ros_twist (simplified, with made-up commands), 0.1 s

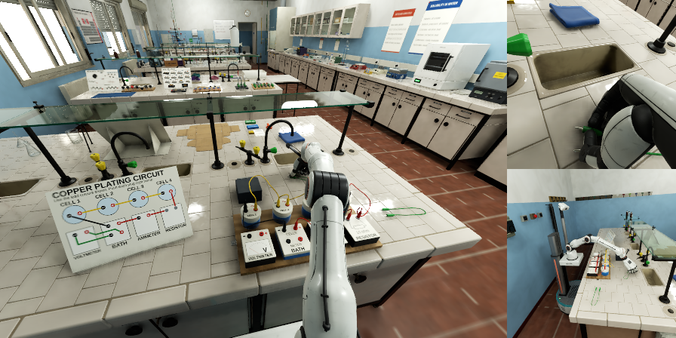R 875 -263 901, 16 33 -93, 69 -71 -14, 0, tips 24 51 155, 26 78 157, 9 61 105, -14 57 94, -30 56 85. Base. Camera 29 139 1599, 80 -15 -59, -18 -98 0

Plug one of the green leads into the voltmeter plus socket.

twist: {linear: {x: 0.000, y: 0.000, z: 0.000}, angular: {x: 0.00, y: 0.00, z: 0.00}}
gripper: {position: 0.001}
thumb: {thumb_x: 0.000, thumb_y: 0.000, thumb_z: 0.000}
index: {index_x: 0.000, index_y: 0.000, index_z: 0.000}
middle: {middle_x: 0.000, middle_y: 0.000, middle_z: -0.010}
ring: {ring_x: 0.000, ring_y: 0.000, ring_z: -0.010}
little: {little_x: -0.001, little_y: 0.000, little_z: -0.012}
cmd_vel: {linear: {x: 0.000, y: 0.000}, angular: {z: 0.00}}
